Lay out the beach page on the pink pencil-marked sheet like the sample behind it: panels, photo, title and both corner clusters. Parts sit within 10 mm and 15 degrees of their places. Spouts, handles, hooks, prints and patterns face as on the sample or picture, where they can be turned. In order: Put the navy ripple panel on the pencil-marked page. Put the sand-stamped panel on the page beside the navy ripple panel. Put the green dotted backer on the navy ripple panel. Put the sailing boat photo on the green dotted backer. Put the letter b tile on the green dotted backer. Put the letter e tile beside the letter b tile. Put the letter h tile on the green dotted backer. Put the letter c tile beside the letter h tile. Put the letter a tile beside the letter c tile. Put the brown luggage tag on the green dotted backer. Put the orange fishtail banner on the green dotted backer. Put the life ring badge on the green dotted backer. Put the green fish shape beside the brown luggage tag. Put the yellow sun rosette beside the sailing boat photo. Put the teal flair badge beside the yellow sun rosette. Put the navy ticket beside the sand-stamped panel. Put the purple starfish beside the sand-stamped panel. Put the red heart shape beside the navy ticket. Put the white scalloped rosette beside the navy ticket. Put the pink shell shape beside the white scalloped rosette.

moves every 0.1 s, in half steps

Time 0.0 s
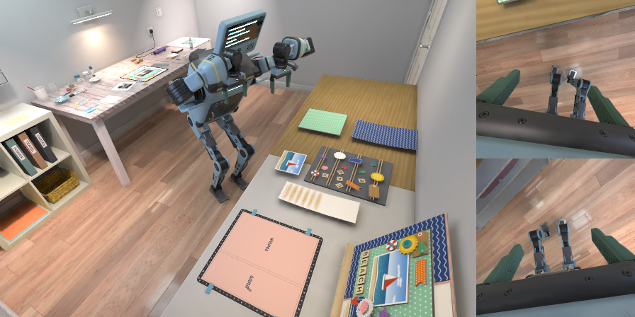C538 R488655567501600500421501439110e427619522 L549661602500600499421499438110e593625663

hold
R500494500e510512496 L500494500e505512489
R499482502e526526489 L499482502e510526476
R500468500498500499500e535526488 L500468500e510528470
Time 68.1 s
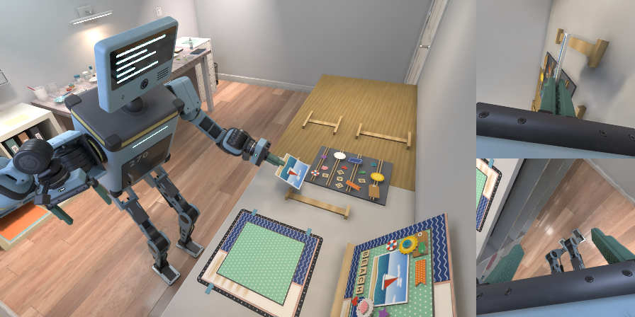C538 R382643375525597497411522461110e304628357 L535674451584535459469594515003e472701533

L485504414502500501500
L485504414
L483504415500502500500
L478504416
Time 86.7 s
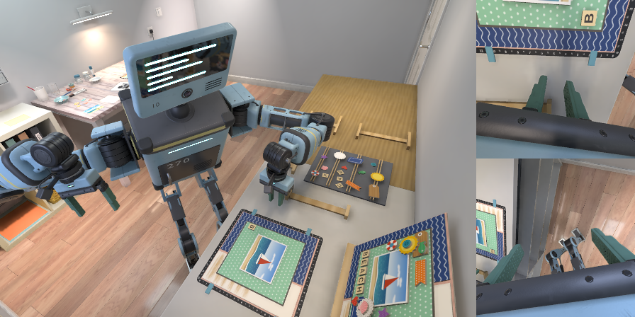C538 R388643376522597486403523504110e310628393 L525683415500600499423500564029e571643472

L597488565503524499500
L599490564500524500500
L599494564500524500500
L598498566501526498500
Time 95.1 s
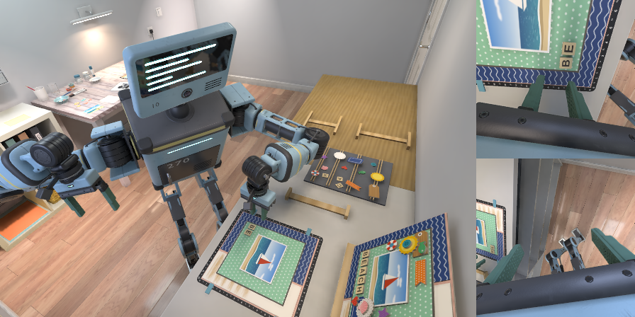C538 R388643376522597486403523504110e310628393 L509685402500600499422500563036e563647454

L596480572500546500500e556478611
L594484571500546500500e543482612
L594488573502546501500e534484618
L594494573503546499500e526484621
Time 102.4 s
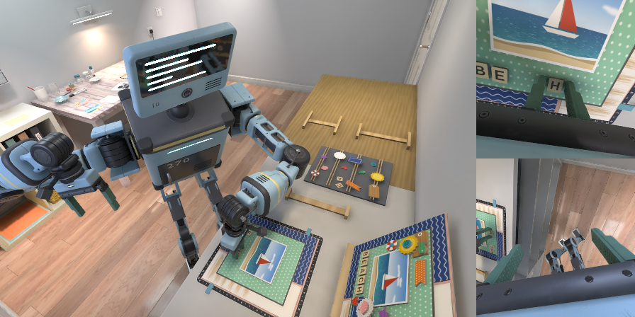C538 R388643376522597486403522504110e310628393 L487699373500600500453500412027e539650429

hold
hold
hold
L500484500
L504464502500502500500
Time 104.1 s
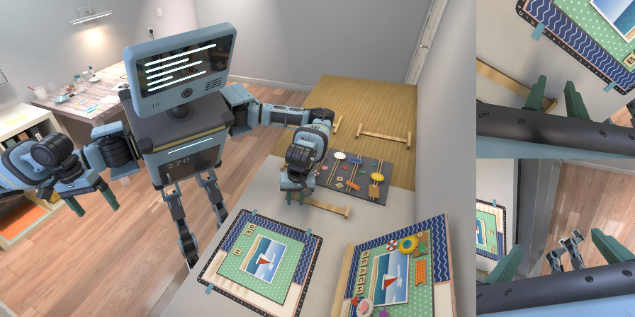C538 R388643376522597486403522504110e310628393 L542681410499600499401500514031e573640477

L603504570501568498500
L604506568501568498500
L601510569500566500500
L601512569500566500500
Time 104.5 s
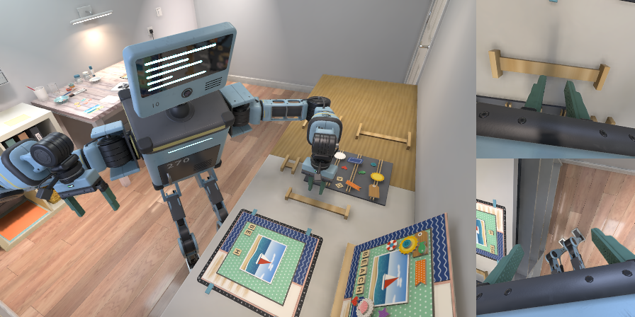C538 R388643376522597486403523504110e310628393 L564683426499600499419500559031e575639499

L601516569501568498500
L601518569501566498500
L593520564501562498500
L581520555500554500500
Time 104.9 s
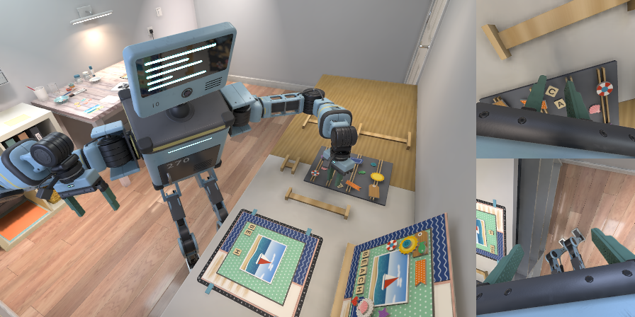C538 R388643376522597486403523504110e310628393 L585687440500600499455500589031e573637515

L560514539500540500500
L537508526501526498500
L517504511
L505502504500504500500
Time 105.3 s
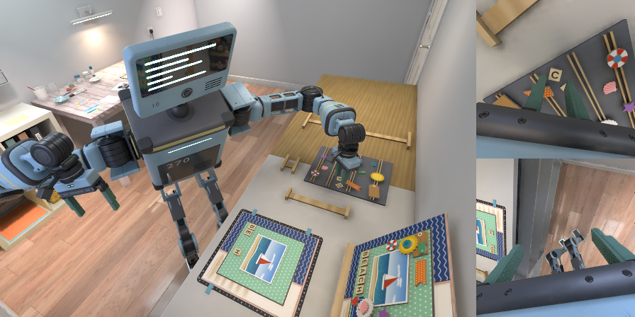C538 R388643376522597486403522504110e310628393 L592689445500600500470500595031e572636519

hold
hold
L499510497
L499522497
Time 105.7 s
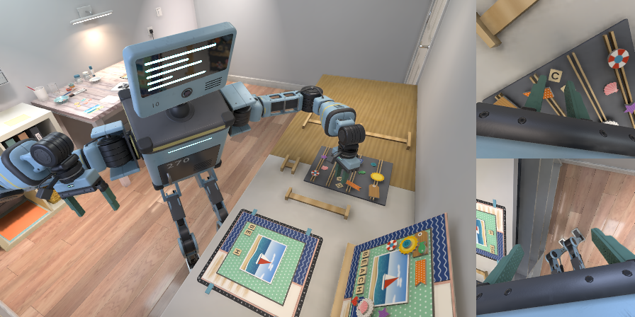C538 R388643376522597486403522504110e310628393 L592690445500600499470501595031e572636519

L501532498
L500534500
L500528500
L500522500
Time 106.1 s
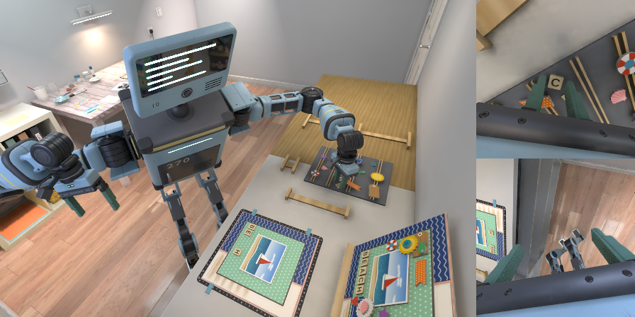C538 R388643376522597486403522504110e310628393 L592697444500600499470500595031e572637519

L500516500
L498514499
hold
hold
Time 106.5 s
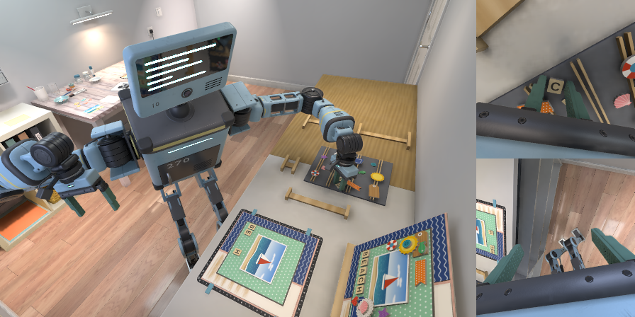C538 R388643376522597486403522504110e310628393 L592699444500600499470500595031e572638519

L500500500
L500500500501500498486
hold
L500500500500500500500
hold
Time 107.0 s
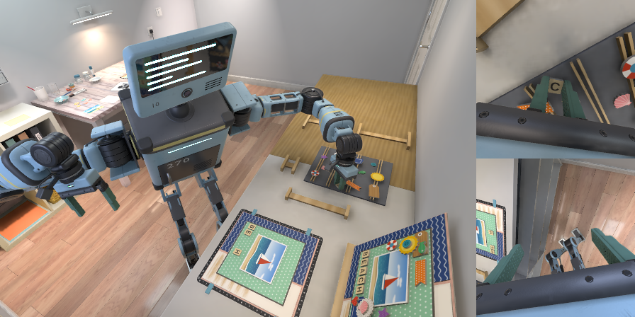C538 R388643376522597486403522504110e310628393 L592699444500600500470500595022e572638519

hold
L500500500500500500494
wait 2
L500484500
L499466497500498500500
L488448487500488500500
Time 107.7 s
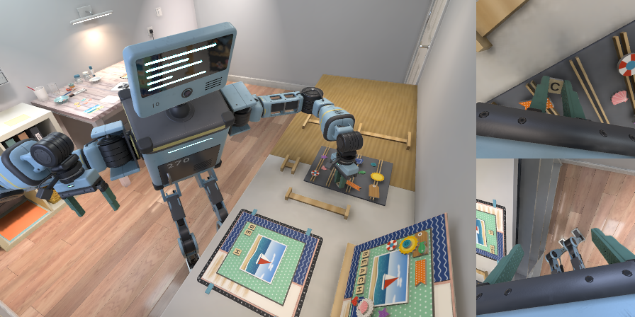C538 R388643376522597486403522504110e310628393 L592695444500600500470501595022e572637519

L470442473500474500500
L445456450500454500500e511496463
L426474431500436500500
L415484422500428500500
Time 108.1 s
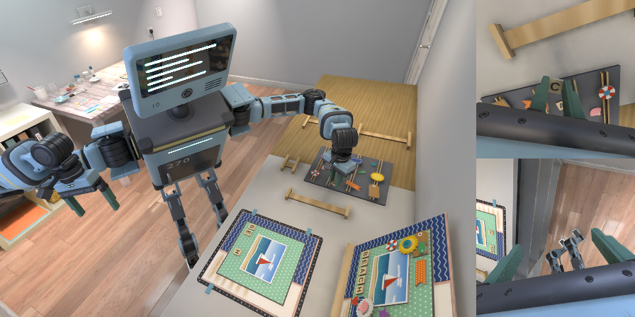C538 R388643376522597486403522504110e310628393 L581686434501600499441501581022e574637511

L412488419499424502500
L412492419499422502500
L410494418500422500500
L410496418500422500500e494506403
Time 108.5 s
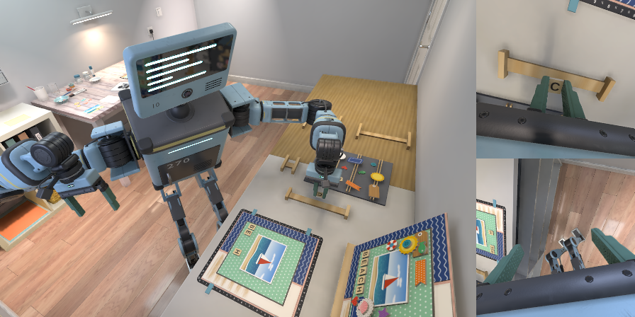C538 R388643376522597486403522504110e310628393 L562684417500600500407501537022e575640492

L412498419500422500500e488506402
L414500420499422502500e481506399
L412504419499422502500
L412504419498422499500
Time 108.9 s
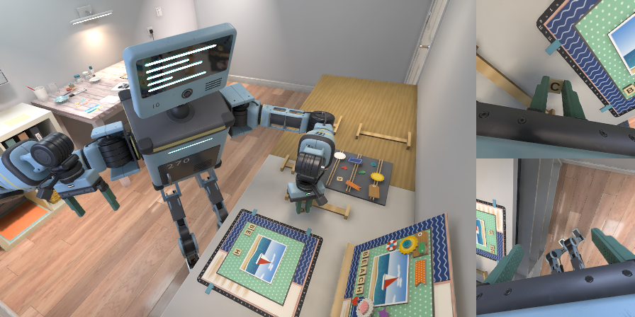C538 R388643376522597486403522504110e310628393 L543684399500600500402500480022e571642470

L412506419498422499500
L412510419498422499500
L413512421499424502500e443508408
L422516427499432502500e444504421
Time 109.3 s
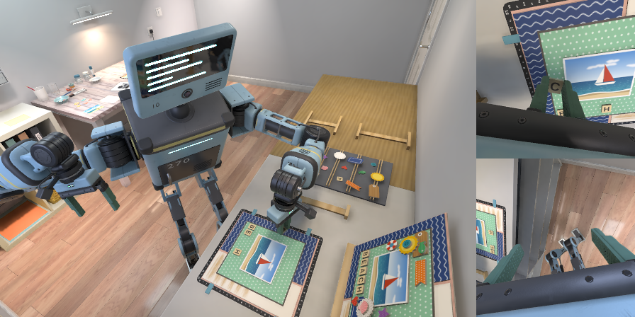C538 R388643376522597486403522504110e310628393 L524686382500600500429500430022e560644449

L436522439498444499500
L459536464498464499500
L483544484498482499500
L497540497
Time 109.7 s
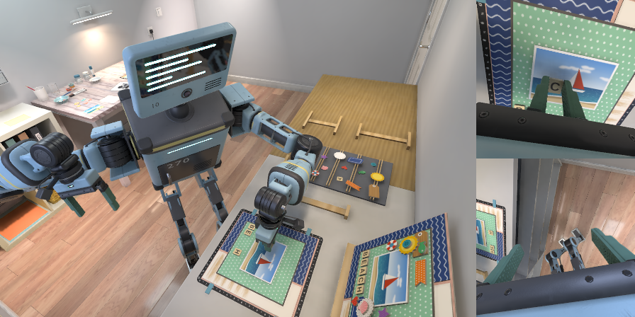C538 R388643376522597486403522504110e310628393 L514693373500600500452500412022e552647440

L500528500
L500518500
L500514500
L500508500
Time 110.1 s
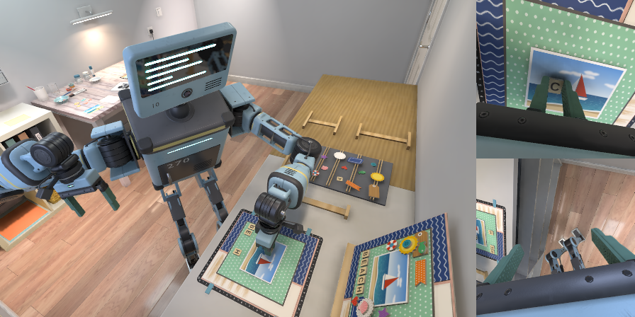C538 R388643376522597486403522504110e310628393 L514698373500600500452500412022e552650440

hold
L500500500
hold
L500500500499500502510
L500500500500500500506
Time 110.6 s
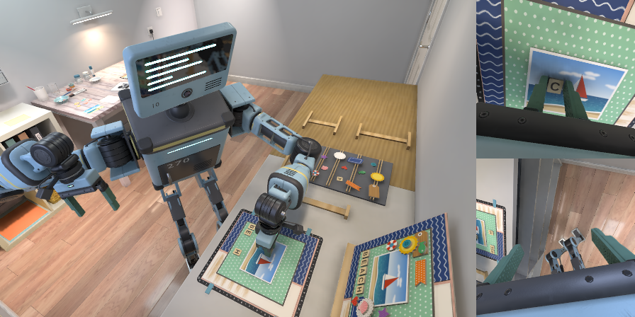C538 R388643376522597486403522504110e310628393 L514698373500600499452499412027e552650440

hold
L500500500500500500500
hold
hold
L500482500
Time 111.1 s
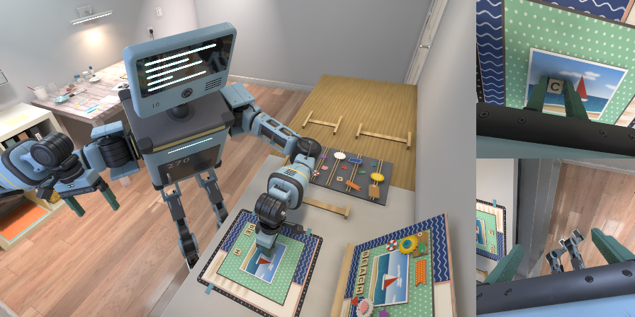C538 R388643376522597486403522504110e310628393 L514698373500600499452500412028e552650440

L500464500500502500500
L500450500500518500500
L500452500500538500510
L499468502500560500500e503472497
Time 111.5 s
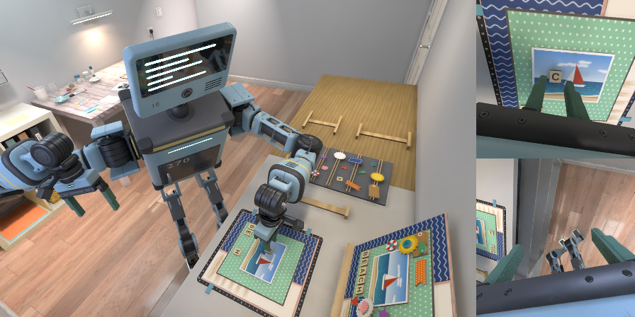C538 R388643376522597486403522504110e310628393 L514688373500600499436499423036e552646439

L497488501502576501500
L497498501502584501500
L499500502500586500500
L499500502500584500500
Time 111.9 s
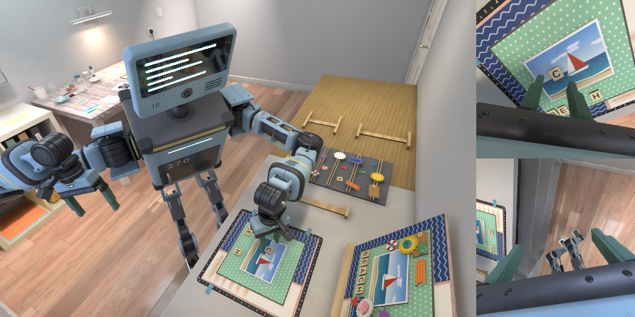C538 R388643376522597486403522504110e310628393 L513687373500600500403500475038e552643439

L499502502500584500500
L497502501500584500500e502492501
L497502501500578500500
L498500499500562500500
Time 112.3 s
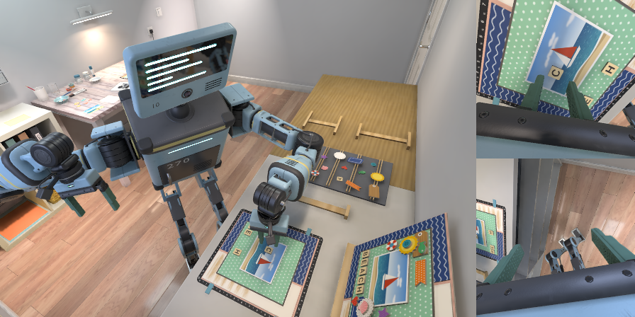C538 R388643376522597486403522504110e310628393 L513688373500600500406500533038e553642439

L500500500500542500500
L500500500500522500500
hold
hold
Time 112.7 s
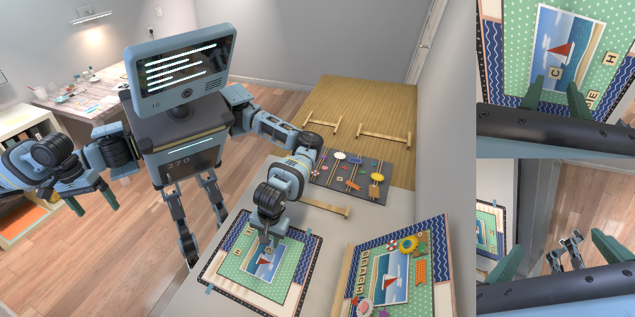C538 R388643376522597486403522504110e310628393 L513688373500600500411500546038e552642439

L500510500
L500522500
L500532500
L501534498
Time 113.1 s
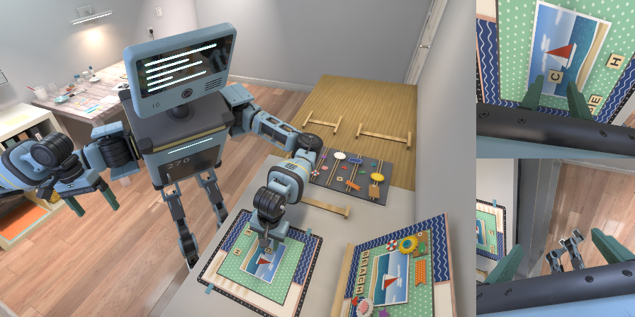C538 R388643376522597486403522504110e310628393 L513693373500600500411500546038e552644439

L500530500
L500522500
L500516500
L500514500
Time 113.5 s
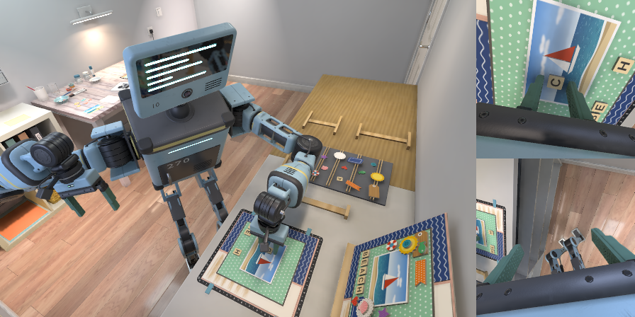C538 R388643376522597486403522504110e310628393 L513697373500600500411500546038e552647440

hold
hold
L500500500500500500481
hold
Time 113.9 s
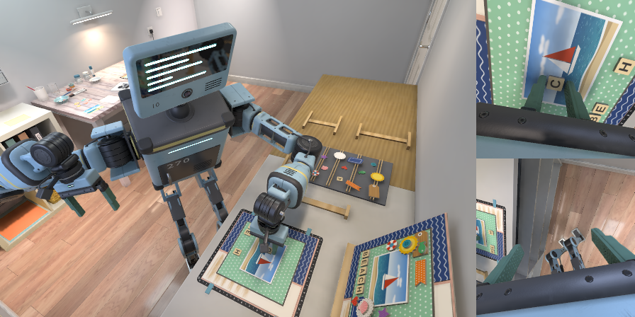C538 R388643376522597486403522504110e310628393 L513698373500600500411500546025e552648440

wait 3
L500500500500500500494
hold
hold
L500486500
L498468499e503478499
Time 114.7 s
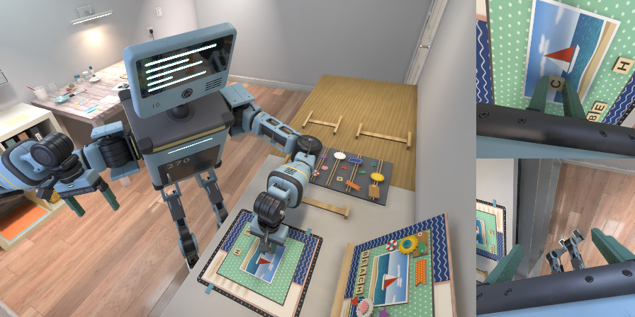C538 R388643376522597486403522504110e310628393 L513696373500600500411500546024e552647440

L490448503
L474440507500500500500
L438454516
L409480523
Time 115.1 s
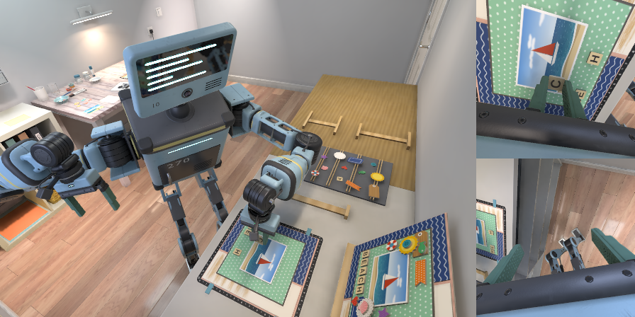C538 R388643376522597486403522504110e310628393 L503686376500600500411500546024e551642437

L406510524
L421532520
L454546512e483520489
L483548506
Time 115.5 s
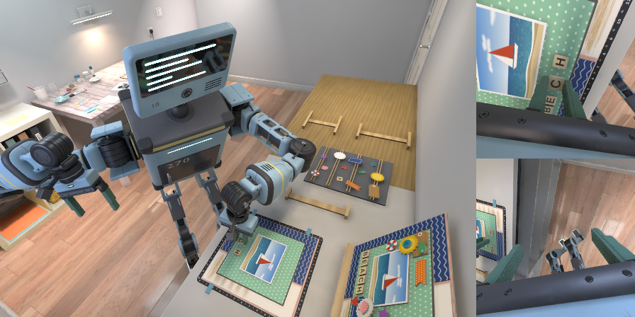C538 R388643376522597486403522504110e310628393 L490693379500600500411500546024e545645433

L497538501
L500526500
L501516498
L500514500
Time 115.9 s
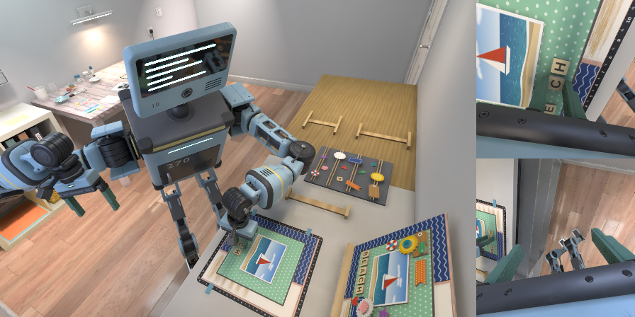C538 R388643376522597486403522504110e310628393 L490698379500600500411500546024e545648433

hold
hold
hold
L500500500500500500510
L502500501500500500506
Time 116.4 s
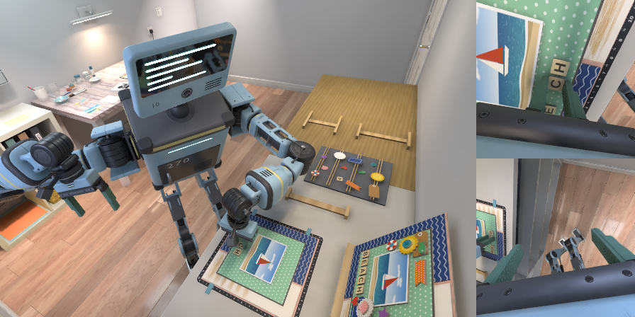C538 R388643376522597486403522504110e310628393 L490699379500600500411500546027e545649433

hold
L500500500
hold
hold
hold
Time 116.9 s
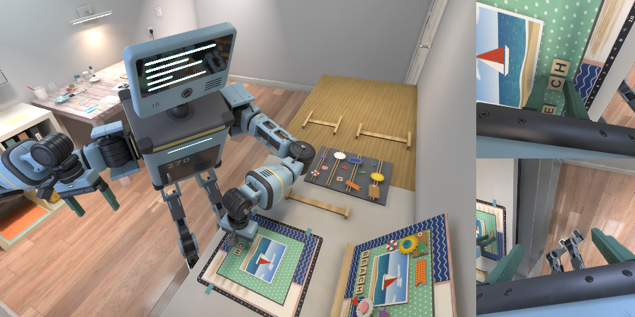C538 R388643376522597486403522504110e310628393 L490699379500600500411500546030e545649433

L500482500
L504462502500502500500
L519446512500508500500
L541442527500514500508
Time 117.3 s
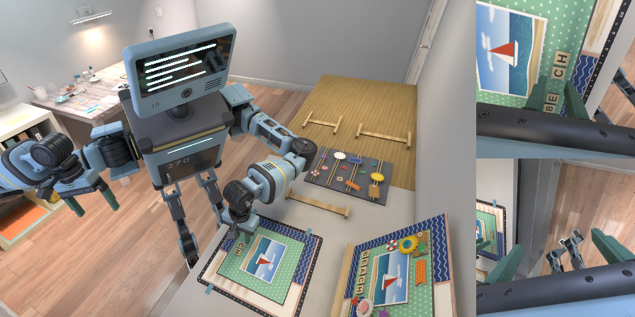C538 R388643376522597486403523504110e310628393 L492690381500600500413500550030e546646434

L569454548500524500500
L589470562500534500500e572480577
L601480571500538500500e576480594
L602482572500540500500
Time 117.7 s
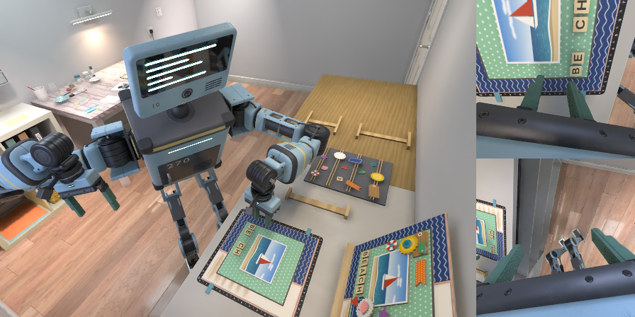C538 R388643376522597486403523504110e310628393 L512684394499600499428500569038e561641449

L602484574501540498500
L602488574501538498500
L602492572502538501500
L602494572502540501500
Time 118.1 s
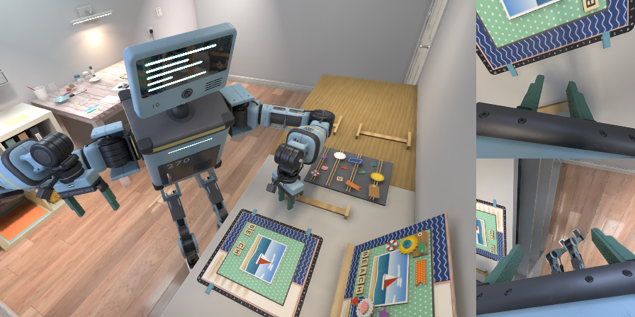C538 R388643376522597486403523504110e310628393 L531681408500600499448501585038e572640473

L602498572501540498500
L602502572501540498500e513486611
L601504571500540500500
L601506571500540500500
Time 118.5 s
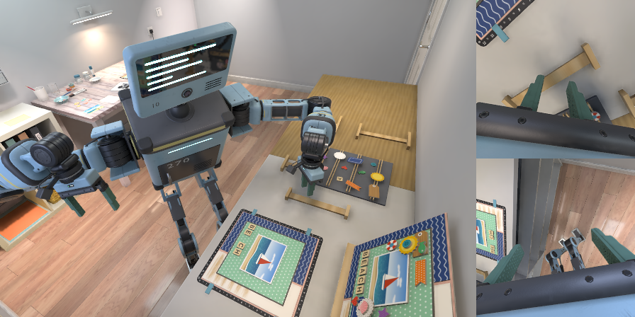C538 R388643376522597486403523504110e310628393 L556682426499600499479501598038e575638498

L602510572501540498500
L604512573501540498500
L601514571500538500500
L601518571500538500500
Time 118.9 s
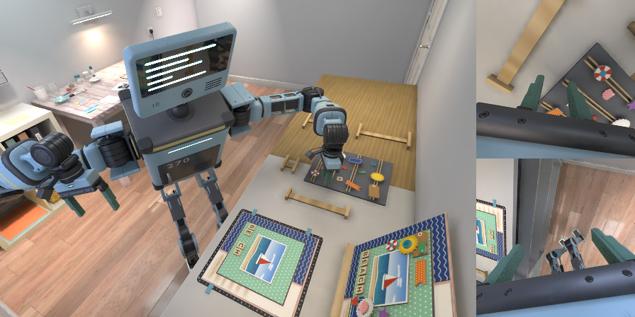C538 R388643376522597486403523504110e310628393 L578684442500600499507501600038e573636517

L596520567501538498500
L586520559501534498500
L564516545500526500500
L542510530500516500500
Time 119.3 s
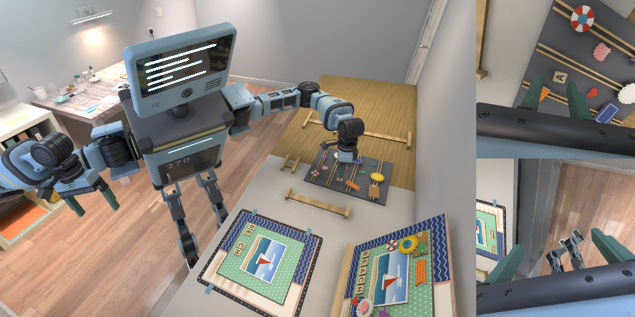C538 R388643376522597486403522504110e310628393 L595688453499600499529501596038e570634526

L521504513501508498500
hold
hold
L498500499500500500500
L498502499
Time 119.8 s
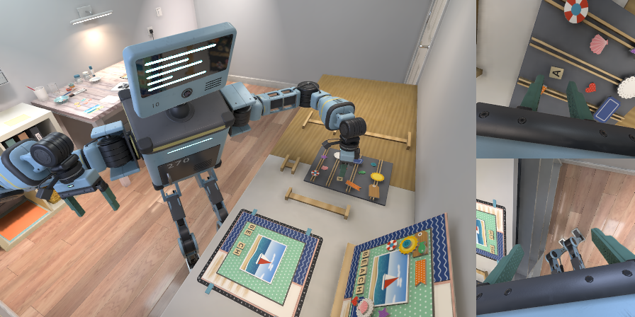C538 R388643376522597486403522504110e310628393 L596688454500600499531500595038e569634527

L500512500
L499522502
L499530502
L499532502500502500500
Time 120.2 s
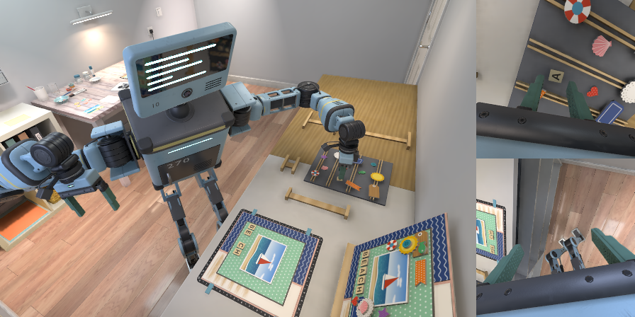C538 R388643376522597486403522504110e310628393 L596693454500600499531500595038e569634527

L498528499
L498522499
L500518500
L500514500
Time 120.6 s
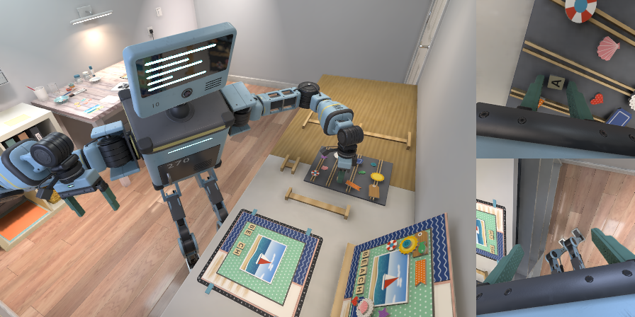C538 R388643376522597486403522504110e310628393 L596698454500600500532500595038e569635527

L500508500
hold
hold
L500500500500500500481
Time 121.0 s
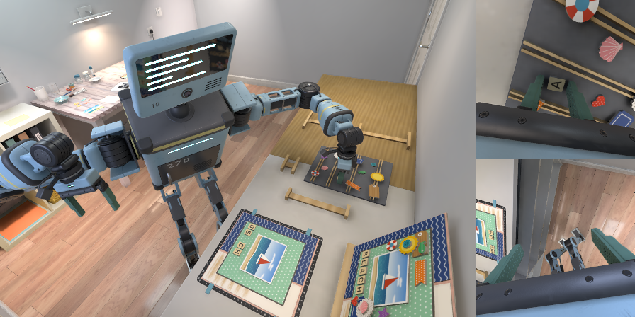C538 R388643376522597486403522504110e310628393 L596699454500600500532500595038e569635527

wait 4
L500500500500500500494
hold
hold
L500482500
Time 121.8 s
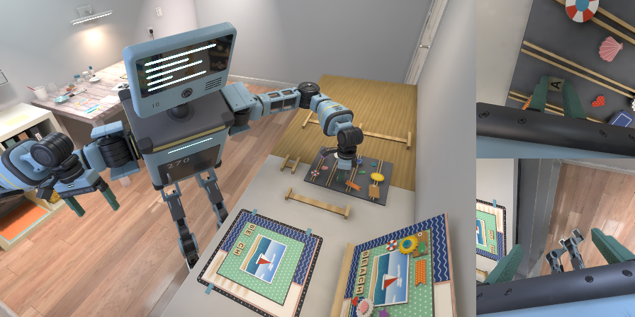C538 R388643376522597486403522504110e310628393 L596699454500600500532500595024e569635527

L496464498500498500500
L483448489500492500500
L463444474500486500500
L435458454500474500500
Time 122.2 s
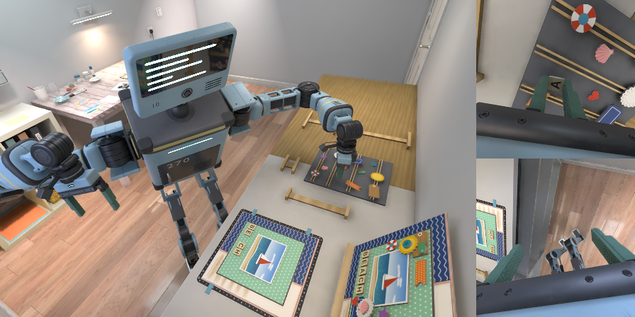C538 R388643376522597486403522504110e310628393 L592689452500600499527501596024e570634526

L410478440500464500500
L400488433500462500500e518508445
L398490433500460500500e517508436
L399490431499460502500e517508427
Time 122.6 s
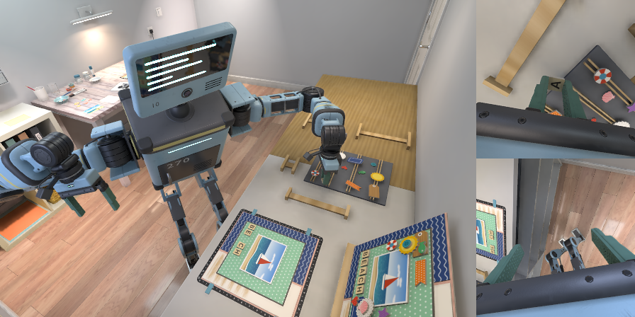C538 R388643376522597486403522504110e310628393 L572685438501600499499501600024e573636515

L398494433501460503500
L400496433499458502500
L399498431500458500500
L399498431500460500500e498510393
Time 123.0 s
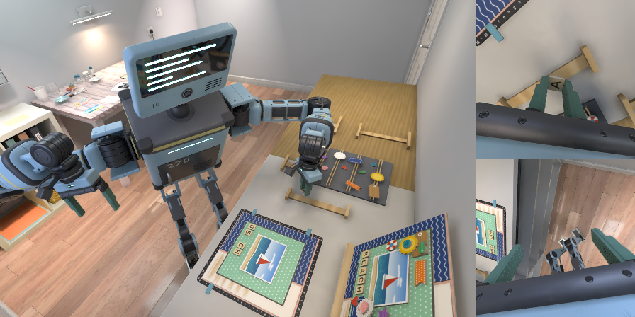C538 R388643376522597486403522504110e310628393 L549684423500600500469500595024e575639495

L399500431499460502500e489508390
L400502433499458502500e482508391
L400506433500458500500e472510387
L399506431500460500500e464510388
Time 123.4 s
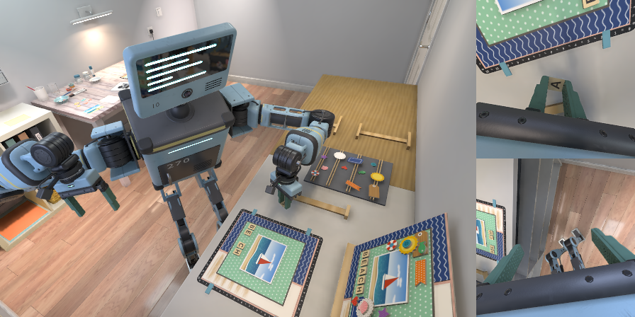C538 R388643376522597486403522504110e310628393 L528685408500600500443500582024e571641471

L397508430499460502500e454510391
L399510431499458502500
L400512433498460499500
L405516437498462499500
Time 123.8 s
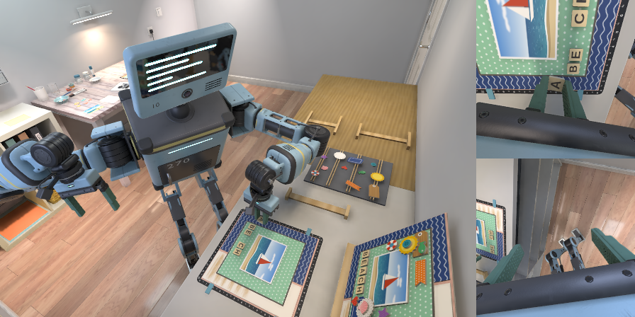C538 R388643376522597486403522504110e310628393 L506687393500600500421500561024e559643448

L417522445499466502500
L446536463499478502500
L476544484498490499500
L495540496
